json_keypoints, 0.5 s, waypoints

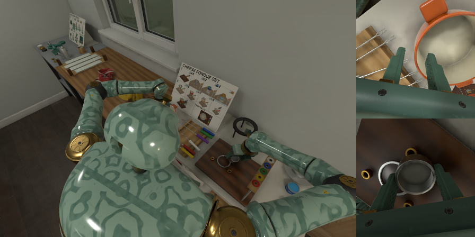R 472 -212 53, 5 29 -95, 52 -83 -22, 57. L 512 236 114, -1 0 -100, 87 50 -1, 34. Base. Camera -14 -175 824, 57 34 -75, 47 -88 -4
{"right": {"points": [465.6, -247.5, 167.4, 452.3, -180.8, 61.4, 491.8, -244.1, 44.3]}, "left": {"points": [513.3, 236.3, 234.3, 535.1, 249.3, 114.0, 488.7, 222.4, 114.6]}, "base": [0.0, 0.0, 0.000]}

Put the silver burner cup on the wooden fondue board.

{"right": {"points": [441.0, -181.8, 185.4, 425.3, -149.4, 66.2, 458.9, -206.9, 64.8]}, "left": {"points": [513.1, 236.8, 234.5, 534.9, 249.7, 114.2, 488.6, 222.8, 114.8]}}
